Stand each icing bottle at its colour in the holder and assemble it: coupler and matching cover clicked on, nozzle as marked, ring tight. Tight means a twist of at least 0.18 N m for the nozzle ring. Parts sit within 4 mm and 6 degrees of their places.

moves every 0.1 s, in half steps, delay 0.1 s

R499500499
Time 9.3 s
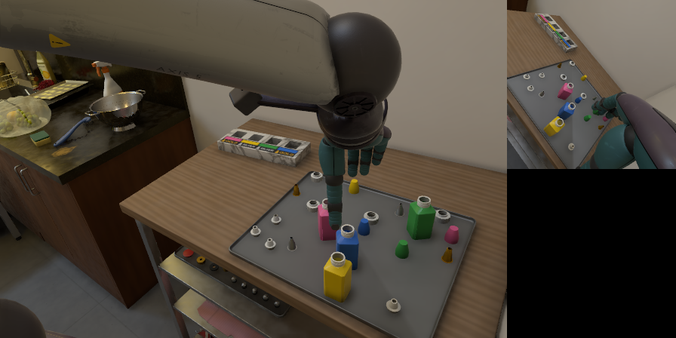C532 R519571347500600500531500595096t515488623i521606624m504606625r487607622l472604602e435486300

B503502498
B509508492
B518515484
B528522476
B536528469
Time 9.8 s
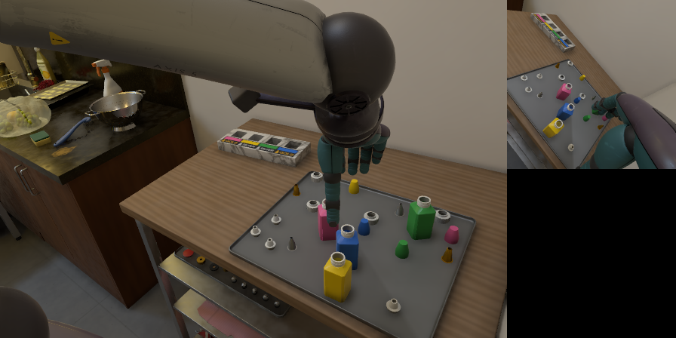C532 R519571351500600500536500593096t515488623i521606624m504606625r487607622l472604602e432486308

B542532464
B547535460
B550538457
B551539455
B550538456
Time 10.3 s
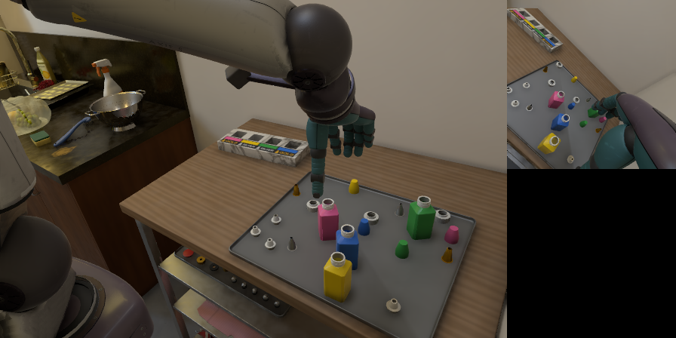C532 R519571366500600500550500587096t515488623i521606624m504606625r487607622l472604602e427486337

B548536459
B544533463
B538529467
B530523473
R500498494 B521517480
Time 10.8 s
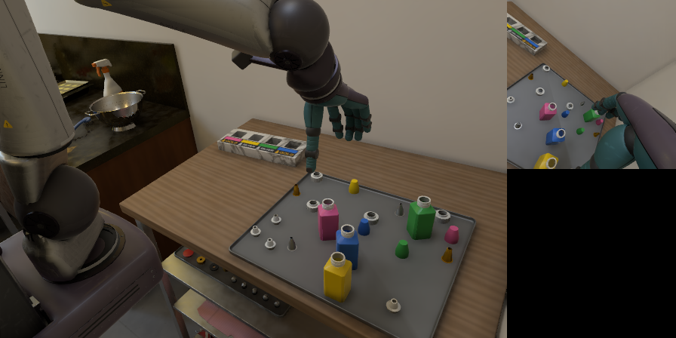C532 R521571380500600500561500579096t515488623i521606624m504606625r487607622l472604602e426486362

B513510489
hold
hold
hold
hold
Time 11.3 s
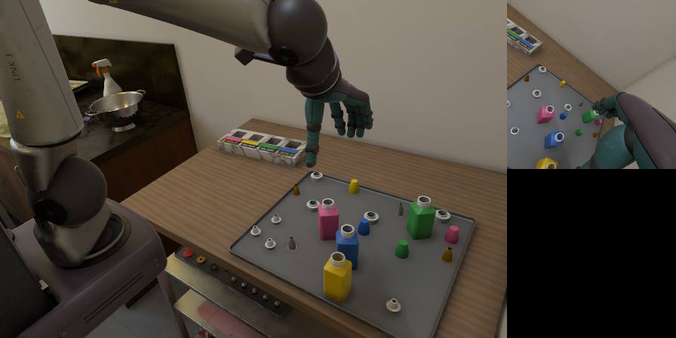C532 R521571381500600500563500578096t515488623i521606624m504606625r487607622l472604602e426486366

hold
hold
Rr500497501
Ri501500500m501500500r500476499l501488505
Ri502500500m502500500r501442481l505457504
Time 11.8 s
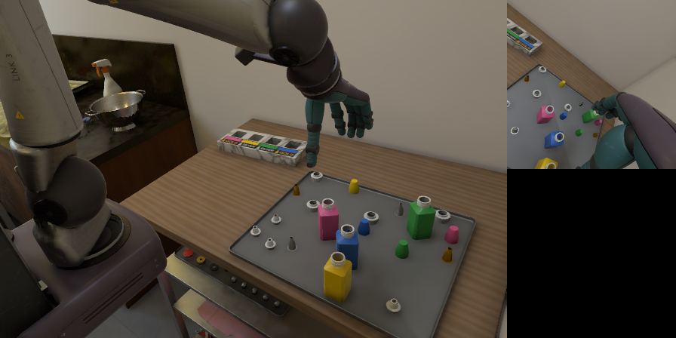C532 R522571381500600500562500578096t515488623i521606624m504606625r487599623l472602604e426486366

Ri502500500r502440455l507437480
Rr502462451l505450456
Rl503478458
Rr501499488
hold
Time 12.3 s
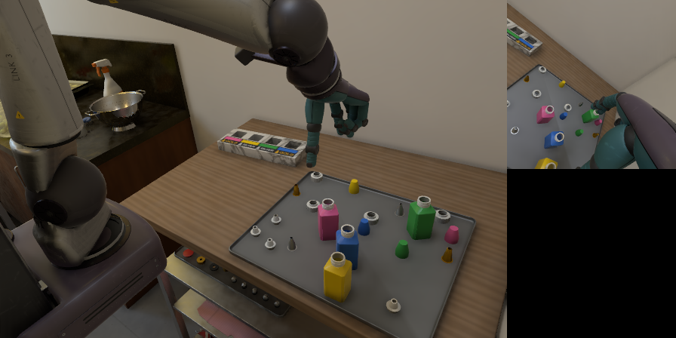C532 R522571381500600500563500578096t515488623i523606624m506606625r490540571l479538564e426486366

R499502501500502500500t500508501i501489501m500492500r501501495l500501496
R502512516500508500500t500512501i501485501m500488500
R503524528500518500500t500513501i500487500m500488500
R505540541501530499500t500512500i500496500m500488500
R505552544501540499500t500506500i500495500m500495500
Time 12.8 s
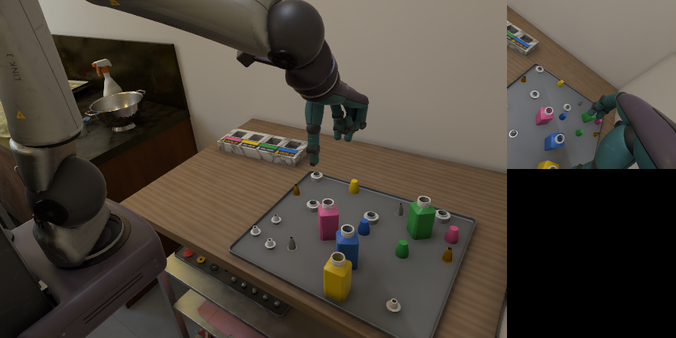C532 R522574385500600500569500573074t515502624i524590625m506592625r491540566l479539560e426486367

R505558547500548497500t500505500m500495500
R506562545500550497500t500505500i500497500l500500499
R505562544500552497500t500501500i500499500m500499500
R505562544500552497500t500501500m501498500
R505562544500552497500t500499500
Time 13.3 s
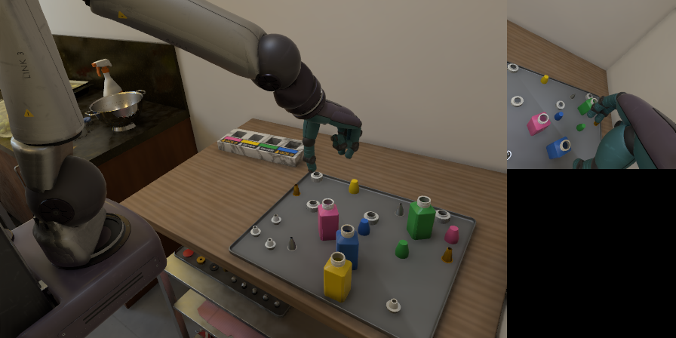C532 R524587394500600500589500545065t515508624i524587625m506588625r491540566l478539559e428486369

R505560547500550497500
R505560547503548497500
R506558545503548497500e523518597
R506560545501550496500e514528623
R506562545500548497500e509542646
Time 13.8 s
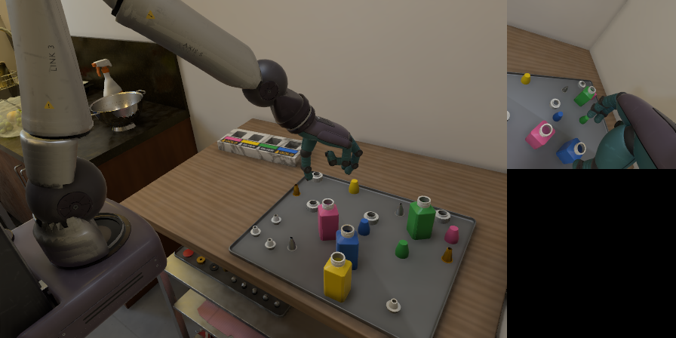C532 R525600403501600500599499512064t515507624i524587625m507586625r491540566l478539559e433489384

R509578554500536497500
R509594559500522497500
R508602549
R505596535
R502568518
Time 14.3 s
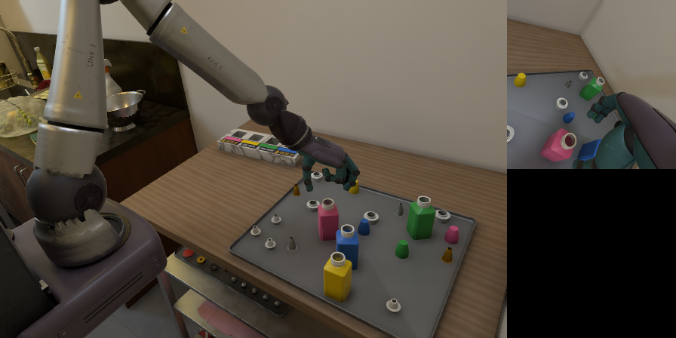C532 R527618413502600499600498496064t515507624i524587625m507586625r491540566l478539559e439501410

hold
hold
hold
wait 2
R499500499
hold
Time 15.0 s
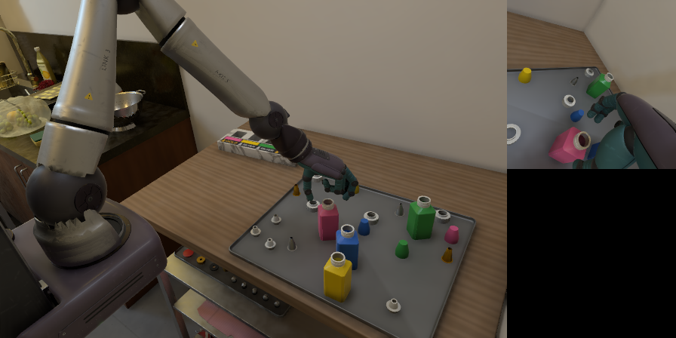C532 R527623414502600500600498496064t515507624i524587625m507586625r491540566l478539559e441504413

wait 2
R500512494500496500500t500505500i500495500m500495500
R501526490501494499500
R501540490501494499500t500505500i500495500m500495500
R501546493t500504500i500495500m500495500
R500548497500498500500t500504500i500495500m500495500
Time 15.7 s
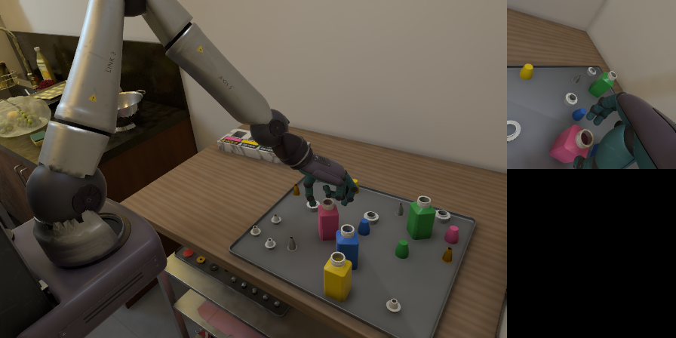C532 R527628413503600500600497499053t515513624i524580625m507580625r491540566l478539559e446506413

R500546497t500504500i500495500m500495500
R499538499t500504500i500495500m500495500
R500528497t500504500i500495500m500495500
Rt500504500i500495500m500495500
R499508499t499500500i500499500m500499500
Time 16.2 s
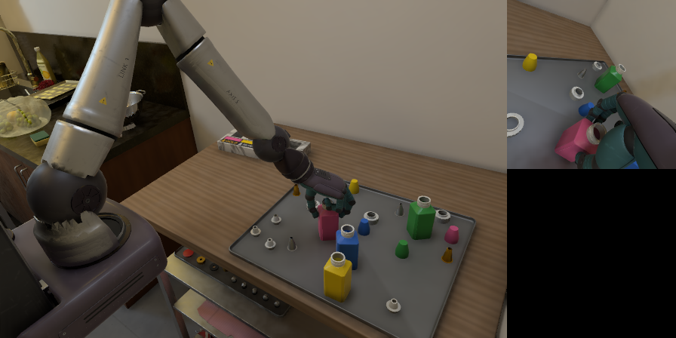C532 R527635413503600500600497499042t515517625i524573626m507573626r491540566l478539559e450511416

Rt500508499i499497499m499497499r500500499
Rt501517497i499493499m499493498r500500497l501500497
Rt502523495i499490498m499490497
Rt502521496r499500497
R500496497t502522495i499488497m500488496r499500497l501500498
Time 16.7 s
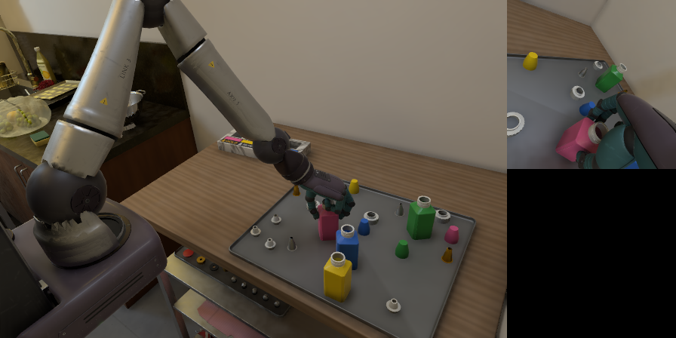C532 R527636413503600500600497499039t515519624i524573625m506573625r490540563l479539557e450511417

R499476499l501500498
R496454507i499488498r500500497l500501498
R482440538500494500500i499489498m500489497l500500498
R466442575500486500500r500501497l500500498
R452456607500478500500
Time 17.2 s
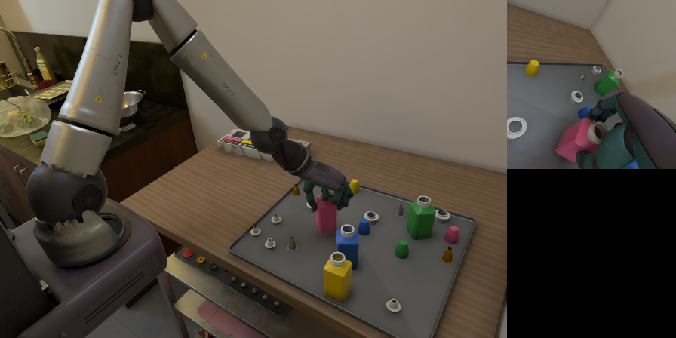C532 R525628418503600500600497502039t515519624i524572625m507572625r490540559l479540554e443506415

R445472622500474500500r500501498l500501498
R442484628500470500500
R441488630500470500500
R441492630500470500500r500501499l500501499
R440492631500470500500
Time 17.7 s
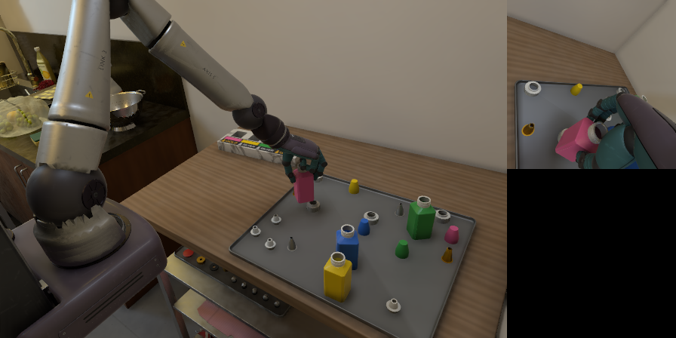C532 R514624444503600500598497521039t515519624i524572625m507572625r490541557l478541552e431506421

R440494631500468500500
R441492630503468500500r500501499
R441492630503468500500
R441492630501470501500
R441492630500470500500
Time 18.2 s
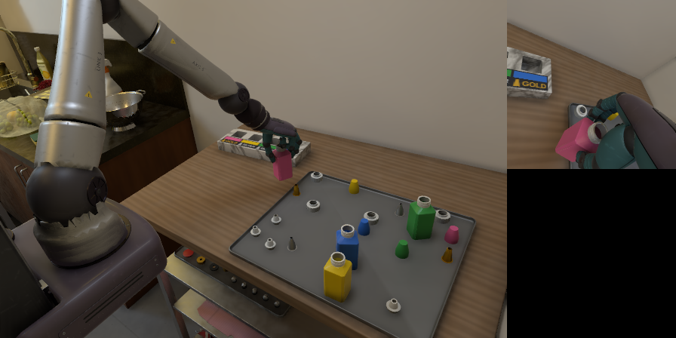C532 R502623471503600501591497542039t515519624i524572625m507572625r490543556l478541551e424509425

R440492631500470500500
R442492631501470499500
R441492630503468500500
R442492628501470501500
R441492630501470501500
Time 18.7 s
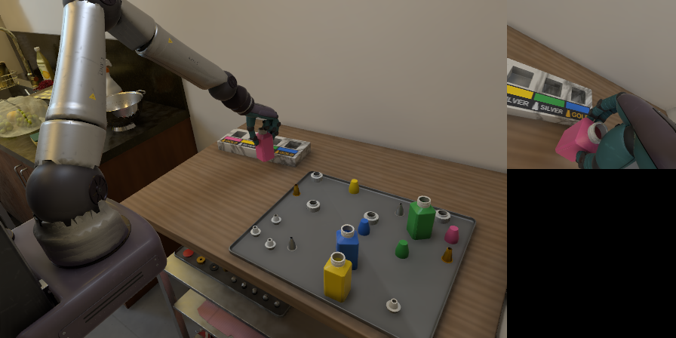C532 R490622498502600501580497560039t515519624i524572625m507572625r490543556l478541551e422513430

R442492631500470500500
R441492630500468500500e520540531
R441492630501468499500e524544532
R442490628503470500500e526550534
R441492630503470500500
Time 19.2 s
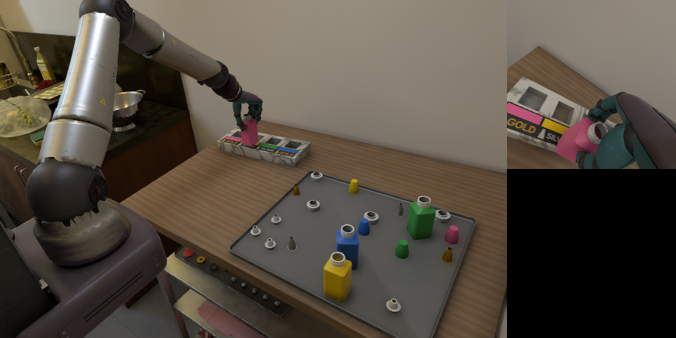C532 R478621525502600501565497576039t515519624i524572625m507572625r490543556l478541551e425521437

R444496627501472501500
R451508611501480501500
R460518587
R474516553
R486508526503498500500
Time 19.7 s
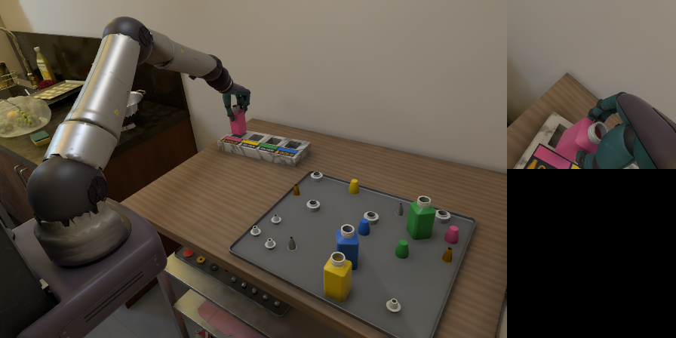C532 R469624546501600502555498583039t515519624i524572625m507572625r490543556l478541551e427535445

hold
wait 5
R501496496
hold
hold
R504502496t503522495
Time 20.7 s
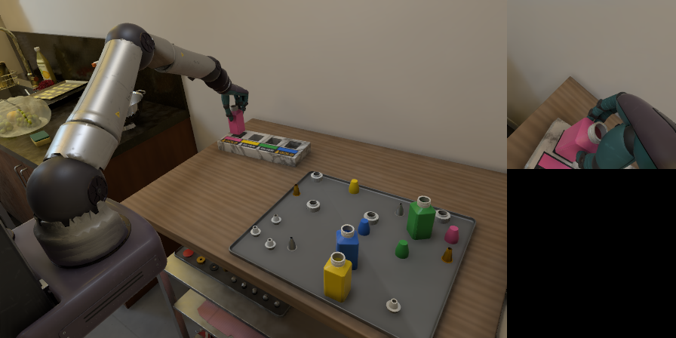C532 R469624547502600503555497584039t515519624i524572625m507572625r490543556l478541551e427536445

R508508497500498500500
R508516497
R506522497
R501526496
R500528497
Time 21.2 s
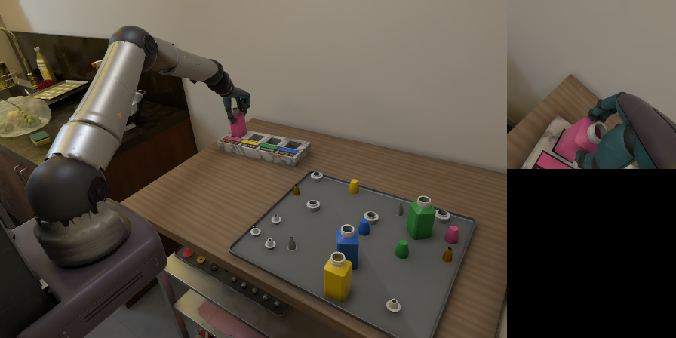C532 R470628547501600502554497584039t516519624i524572625m507572625r490543556l478541551e428538446

R500528497
R500526497
R500520497
R500514497
hold
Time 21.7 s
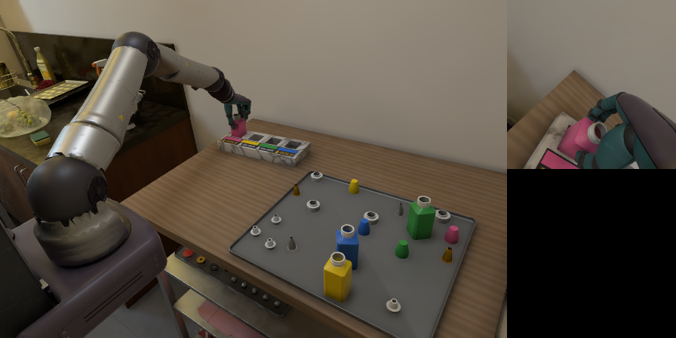C532 R470633547501600503554497584039t516519624i524572625m507572625r490543556l478541551e429541447

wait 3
Rt501517497i499491499m499492498
R500494497t500506499i500497499m500497499
R500492497t500499500i500501500m500501500
R501486496t500497500i500503500m500503500
R501460493t500495500i500505500m500505500
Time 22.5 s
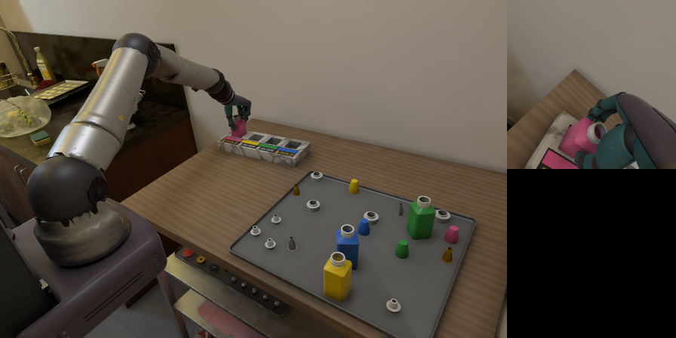C532 R470633547502600503554497584042t516517624i524574625m507573626r490543556l478541551e429541447

R503434486t500488500i500514500m500515500r500500503l500500503
R512422456500498500500t499491500i500511500m500512500r500499504l500499503
R524426420t499495500m500507500r500498507l501498506
R535448386500494500500r500499504l500499504
R541468366500490500500r499501503
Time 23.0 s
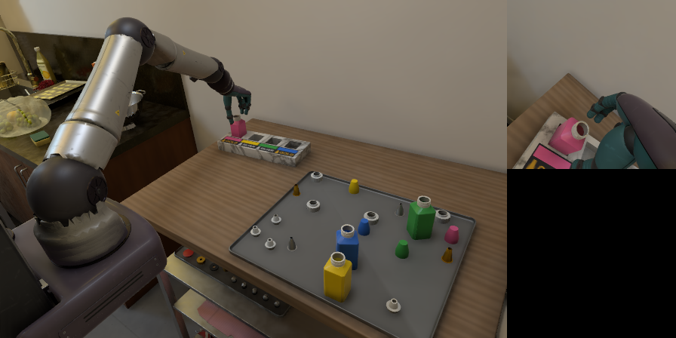C532 R472621540502600503553497585065t515507625i524586626m507587626r490541562l478540556e430527439

R543486358500484500500r500500502l500500502
R542494357499478501500r500500502
R542496357499474501500
R542496357499472501500r500499501l501500501
R540496355500470500500r500499501
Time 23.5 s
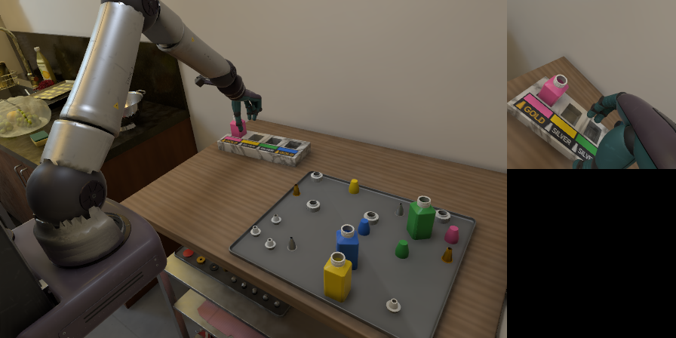C532 R481619512501600503542497591065t515507625i524587626m507586626r490541564l478539558e446511419

R540496355500470500500
R542496357501472501500r500500501
R543494358501474501500r500500501
R545494357501478501500
R545494357500482500500
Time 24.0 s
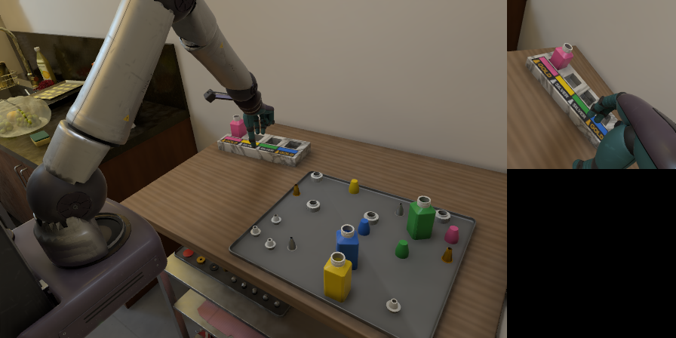C532 R489619484501600503524497597065t515507625i524587626m507586626r490540566l479540559e467508390

R545496357
R543498358
R543498358500502503500
R542498357499508501500
R542498357499514501500
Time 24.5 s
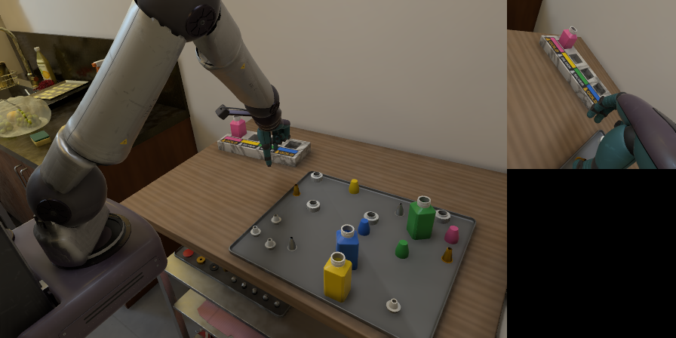C532 R498618455501600503519497598065t515507625i524587626m507586626r490540566l479540559e474509361

R542498357500520500500
R542500357500526500500
R540500358500530500500
R540498358500532500500
R540498358499532501500
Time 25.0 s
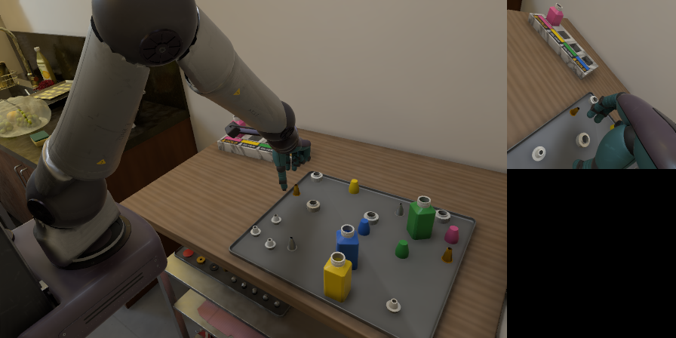C532 R507618426501600503534497594065t515507625i524587626m507586626r490540566l479540559e466509339

R542498357499530501500
R543498358499528501500
R542500357500526500500
R540500358500522500500
R540502358499516499500
